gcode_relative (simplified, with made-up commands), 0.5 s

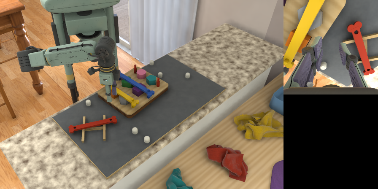R 590 31 117, -1 1 -100, 91 -42 -1, 34. Base. Camera 1500 -88 954, -71 20 -68, 28 96 0

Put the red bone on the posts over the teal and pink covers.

G91 G1 X52.8 Y-72.6 Z-15.7 A0.2 B0.2 C18.8 S34.3
